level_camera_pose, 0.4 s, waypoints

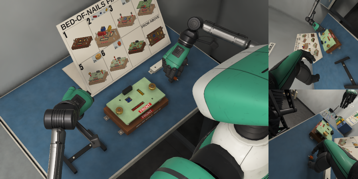R 141 1139 925, -3 100 -3, -68 -4 -73, 16, tips 15 25 124, 16 69 126, 6 43 74, -10 40 66, -22 39 60. L -183 938 631, -33 90 29, -55 7 -83, 46, tips 15 -17 124, 24 -78 126, 6 -78 126, -10 -40 66, -22 -39 60. Camera 1156, -1 80 61, 100 1 0
R535785481497600497432496427016t500500500i500500500m500500500r500500500l500500500 L454734408467590529445507417046t500500500i500500500m500500500r500500500l500500500

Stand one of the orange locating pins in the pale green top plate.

R536783481467591524435496424016i500499500r500500499 Lt500501500
